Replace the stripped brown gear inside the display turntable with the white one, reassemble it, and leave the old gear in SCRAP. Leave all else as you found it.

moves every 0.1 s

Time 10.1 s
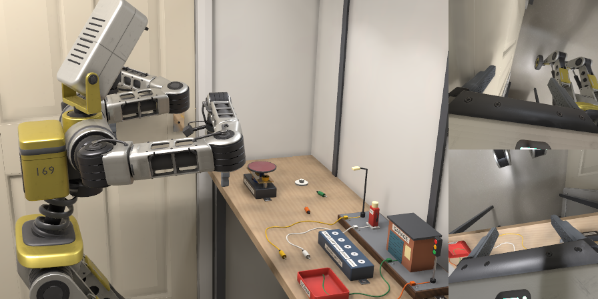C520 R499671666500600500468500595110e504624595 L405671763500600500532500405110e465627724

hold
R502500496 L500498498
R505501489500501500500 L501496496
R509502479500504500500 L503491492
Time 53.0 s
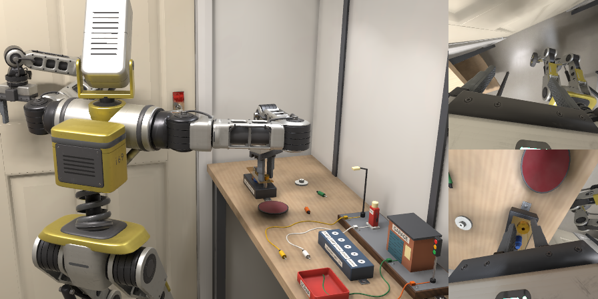C520 R536696725500600500429500429031e550634655 L341653732500600500595500468110e407618754

R500500500500500500469
hold
R500499500
hold
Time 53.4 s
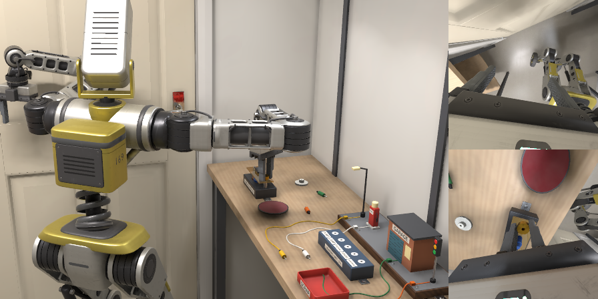C520 R536696725500600500429500429024e550634655 L341653732500600500595500468110e407618754

R500499500500497500500
R500499500500485500500
R500499500500470500500
R500499500500457500500
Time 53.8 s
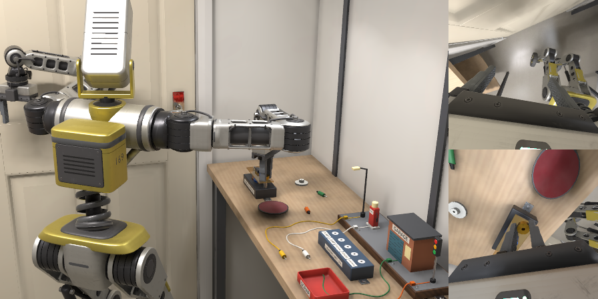C520 R536696725500600500455500411024e550635655 L341653732500600500595500468110e407618754

R500499500500449500500
R499499500500445500500
R499499500500444500500
R499499500500444500500
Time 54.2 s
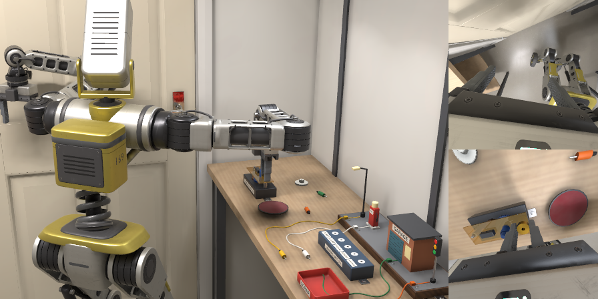C520 R536696725500600500534500406024e550635655 L341653732500600500595500468110e407618754

R500499500500444500500e501497500
R500499499500444500500
R500499499500445500500
R500499499500445500500
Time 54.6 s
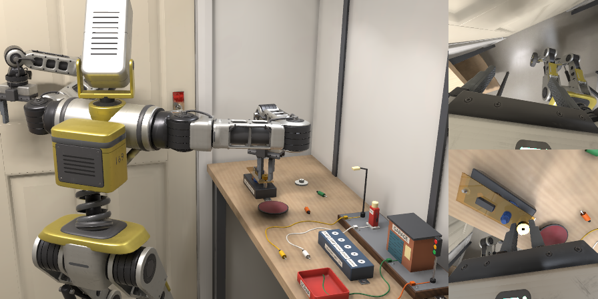C520 R536696725500600500592500462024e550635655 L341653732500600500595500468110e407618754

R500499499500444500500
R500499499500444500500
R500499499500445500500
R500499499500445500500e501497500
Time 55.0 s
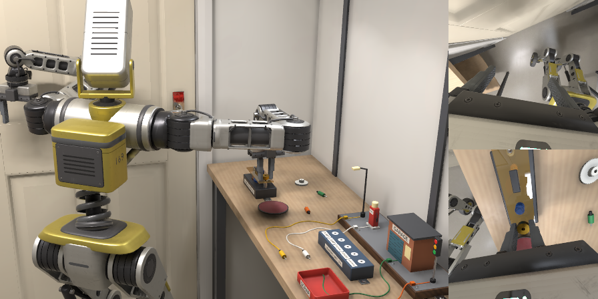C520 R536696725500600500591500542024e550635655 L341653732500600500595500468110e407618754

R500499499500444500500
R500499499500444500500
R501499499500445500500
R501499499500445500500
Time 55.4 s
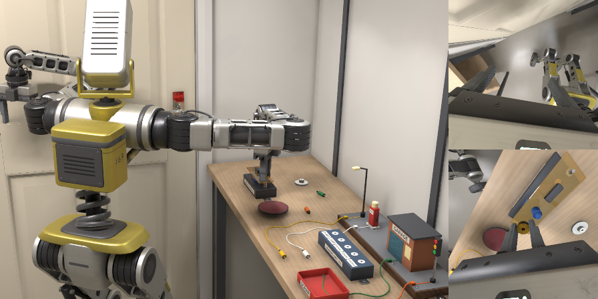C520 R536696725500600500539500592024e550635655 L341653732500600500595500468110e407618754

R501499499500444500500
R501499500500444500500
R500500500500446500500
R500500500500453500500e501497501
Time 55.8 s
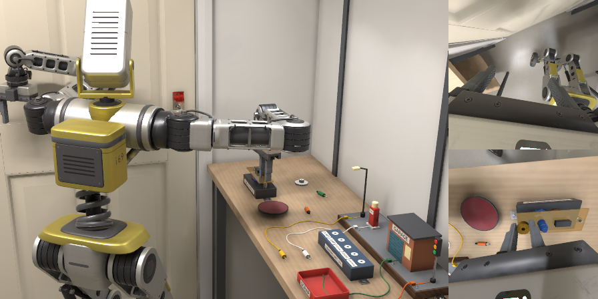C520 R536695725500600500451500587024e550635654 L341653732500600500595500468110e407618754

R500500500500462500500
R500498500500478500500
R500497500500492500500
hold
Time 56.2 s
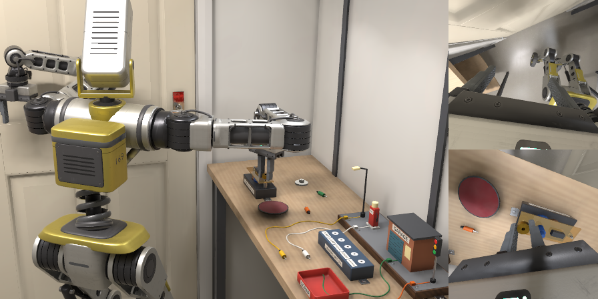C520 R536695725500600500429500570024e550634654 L341653732500600500595500468110e407618754

hold
hold
R500493500
R502487499500501500500
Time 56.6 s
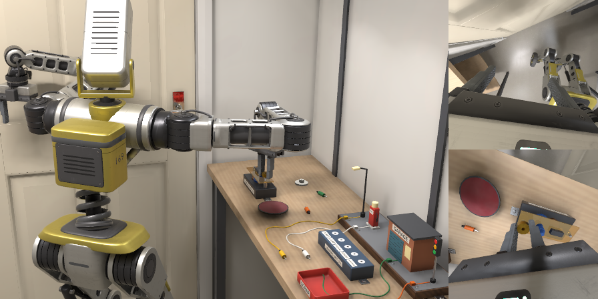C520 R536693725500600500429499571024e550634654 L341653732500600500595500468110e407618754

R510487497500505500500
R518491494500509500500
R522496493500514500500
R523501493500517499500
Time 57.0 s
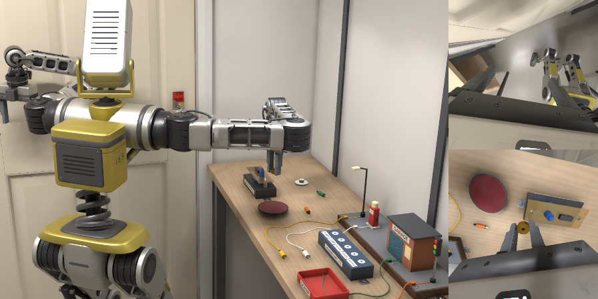C520 R543689723499600500439499579024e550633651 L341653732500600500595500468110e407618754

R522505493500518499500
R522508493500518500500
R521511493500519500500
R518514494500519500500
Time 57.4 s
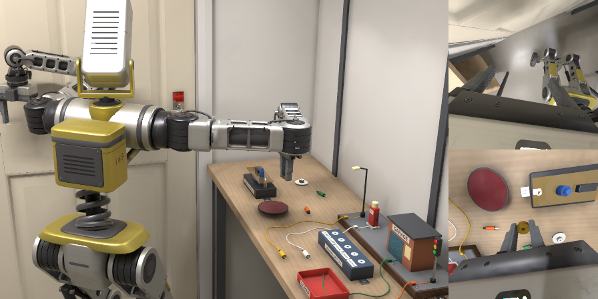C520 R553694720500600500467500594024e550634648 L341653732500600500595500468110e407618754

R515517495500518500500
R513520495500518500500
R510522497500518500500
R506524498500516500500
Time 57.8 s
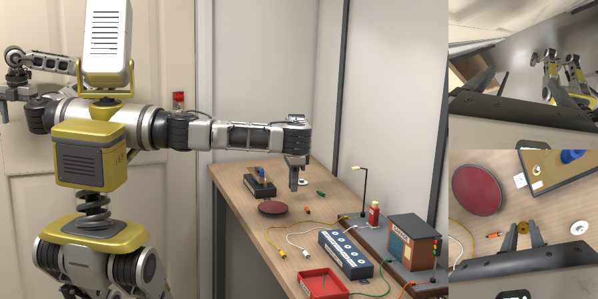C520 R558703718500600500493500600024e550635647 L341653732500600500595500468110e407618754

R502523499500510499500
R501519500500504499500
R500514501500501500500
R500510500500500501510
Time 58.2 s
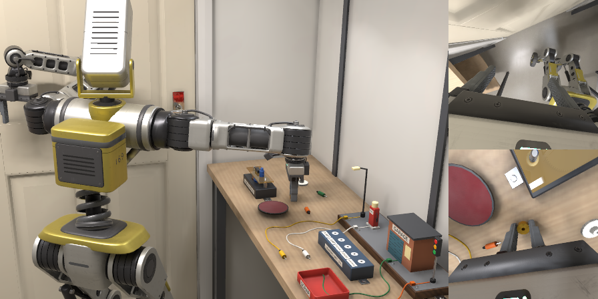C520 R559710718500600500500500600024e550637649 L341653732500600500595500468110e407618754

R500505500
R500501500
hold
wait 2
R500493500
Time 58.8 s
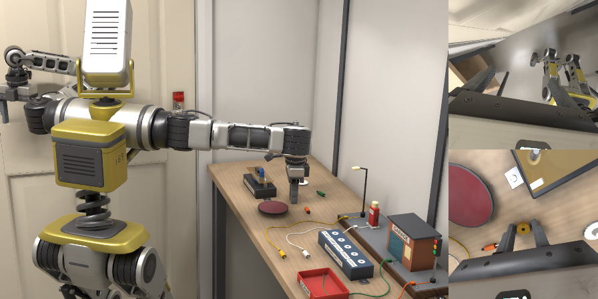C520 R559711718500600500499500600034e550637649 L341653732500600500595500468110e407618754

R500485500500501500500
R499477501500504500500
R498472502500507500500
R496473503500511500500
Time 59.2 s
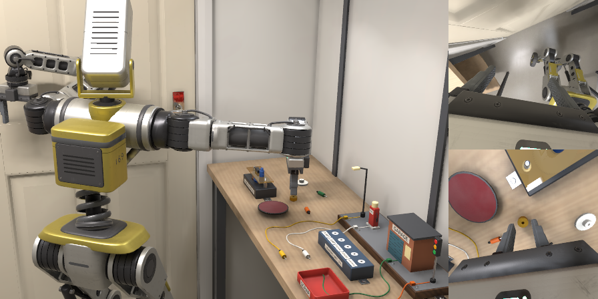C520 R558702718500600500505500600034e550635648 L341653732500600500595500468110e407618754

R495476505500516500494
R493480507500518500500
R491483509500518500500
R489485510500518500500
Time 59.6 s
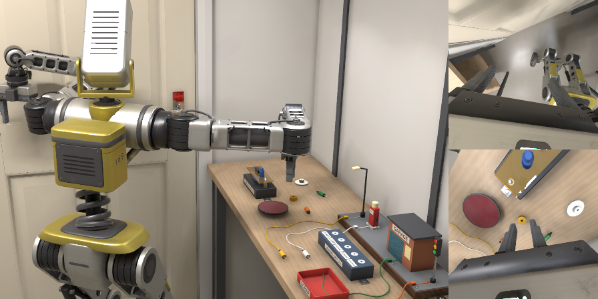C520 R555693721500600500530500595028e550634649 L341653732500600500595500468110e407618754

R488487511500518500500e501495511 Le500501500
R487490512499518500500
R486491514500518500500
R485494514500519500500
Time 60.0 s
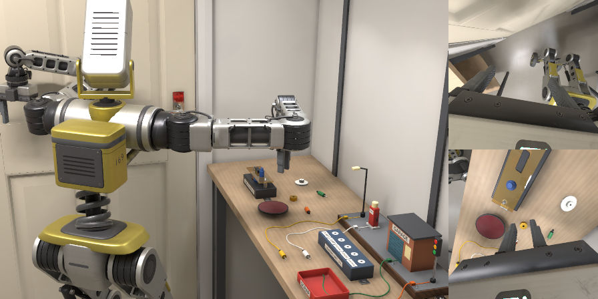C520 R550688727500600500555500584028e550633654 L341653732500600500595500468110e407618754

R485496514500519500500
R485498514500518500500
R485499514500518500500
R485500515500518500500
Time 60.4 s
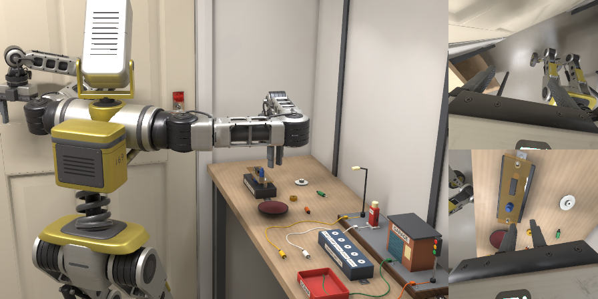C520 R543687733500600500576500565028e550633661 L341653732500600500595500468110e407618754

R485501515500518500500
R485501515500518500500
R485502515501518500500
R483507515501518500500
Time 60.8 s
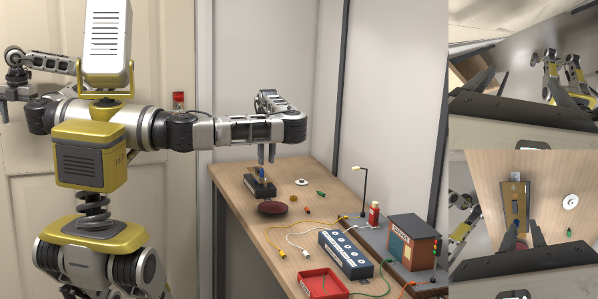C520 R537687739500600500591500542028e549633668 L341653732500600500595500468110e407618754

R483511515500516500500e497501518
R488516511500511500500e498501514
R494518506500505500500
R498515502
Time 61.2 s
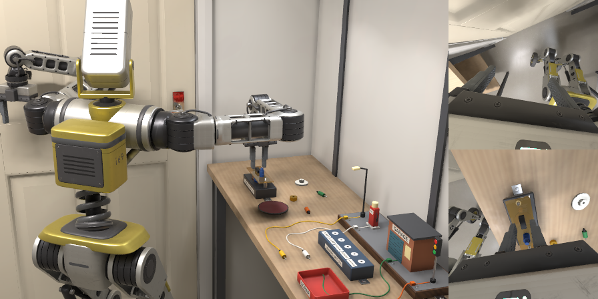C520 R531694744500600500597500526028e548634674 L341653732500600500595500468110e407618754

R499510501
R500505500
hold
hold
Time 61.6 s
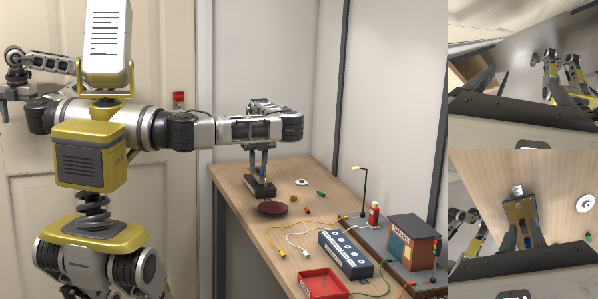C520 R531696744500600500596500526028e548635674 L341653732500600500595500468110e407618754

R500500500500500500472
hold
hold
hold
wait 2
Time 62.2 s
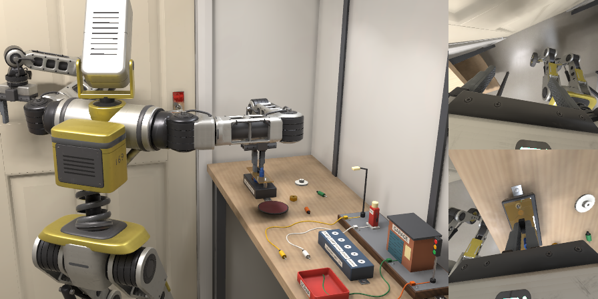C520 R531696744500600500596500526011e548635674 L341653732500600500595500468110e407618754

R500493500
R500485500
R500479500
R500477501
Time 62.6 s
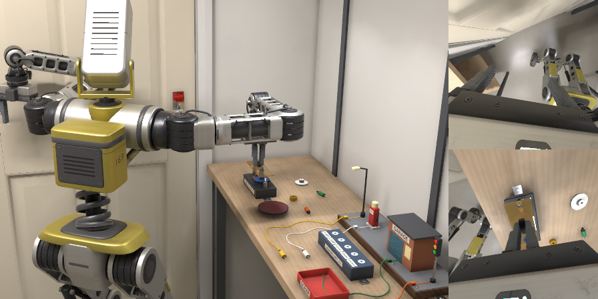C520 R531690744500600500596500526011e548633674 L341653732500600500595500468110e407618754

R502478505
R506481512
R513489525
R518499537
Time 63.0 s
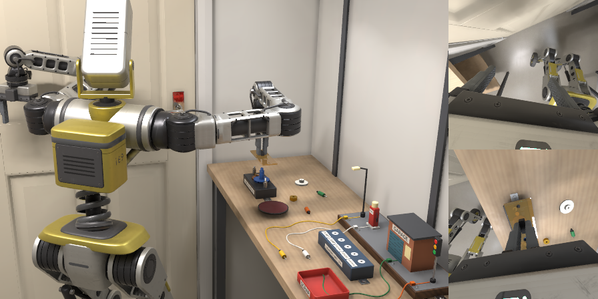C520 R535683752500600500596500526011e546631679 L341653732500600500595500468110e407618754

R520510541
R519518539
R516528532
R513535525
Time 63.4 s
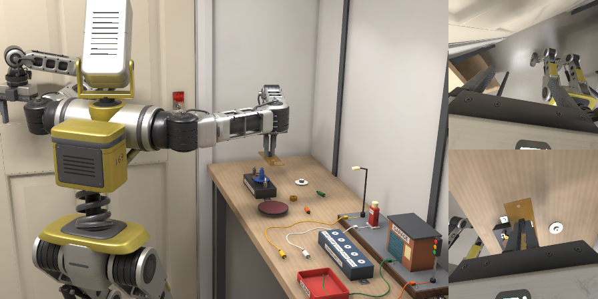C520 R542692767500600499597500526011e539634694 L341653732500600500595500468110e407618754

R509538516
R505537509
R502531504
R501523502
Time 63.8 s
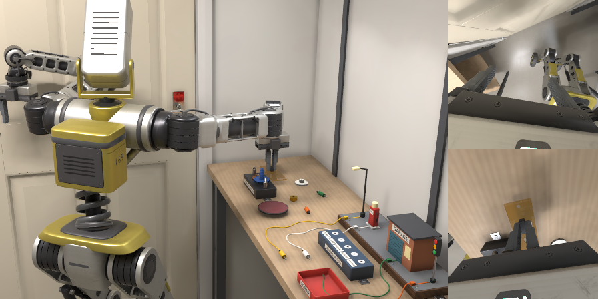C520 R544706771500600500596500526011e535641700 L341653732500600500595500468110e407618754

R501515500
R500510500500500500517
hold
hold
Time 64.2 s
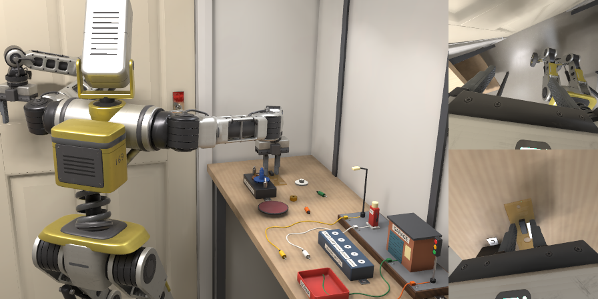C520 R544710771500600500596500526028e534643701 L341653732500600500595500468110e407618754

hold
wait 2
R500494500
R500485499
R500473498
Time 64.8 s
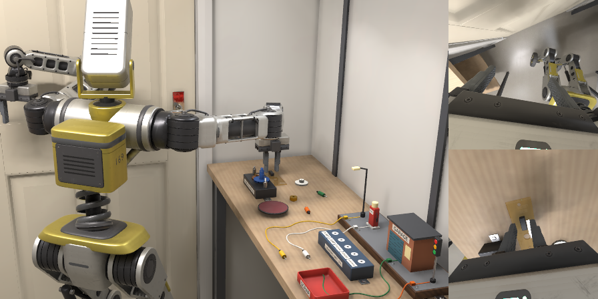C520 R544705771500600500596500526028e535641700 L341653732500600500595500468110e407618754

R499464495500500500503
R496461487e512480485
R494463479e516481477
R492471469e518486467
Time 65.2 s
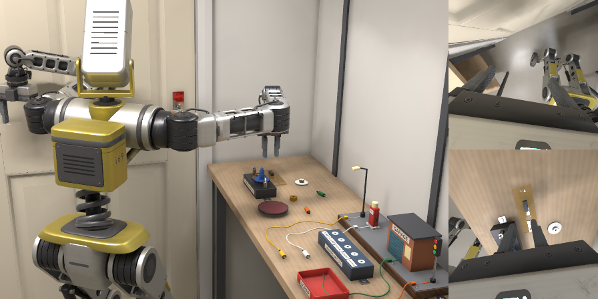C520 R543689764501600500596499526031e540634694 L341653732500600500595500468110e407618754

R489479461500500501500e519491462
R487488455
R486495452
R487500455
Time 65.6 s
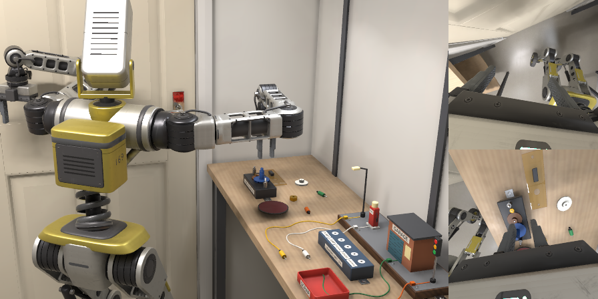C520 R537685745500600501596500526031e547631675 L341653732500600500595500468110e407618754

R488504461
R492513473
R496520485
R498523493
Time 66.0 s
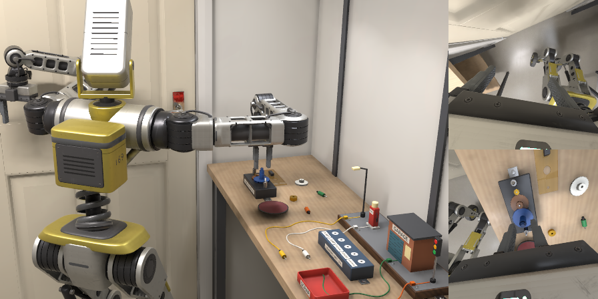C520 R534691735500600500596500526031e550633664 L341653732500600500595500468110e407618754

R499521498
R500517500
R500511500
R500505500
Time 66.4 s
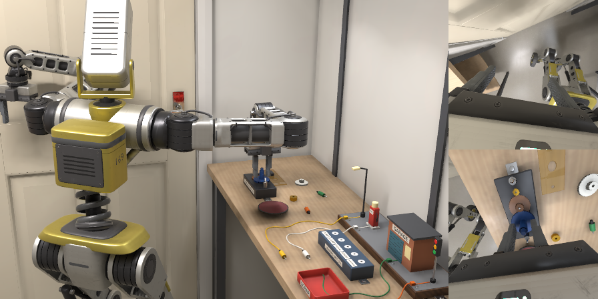C520 R534697734500600500596500526031e550635664 L341653732500600500595500468110e407618754

hold
hold
R500500500500500500469
hold
hold
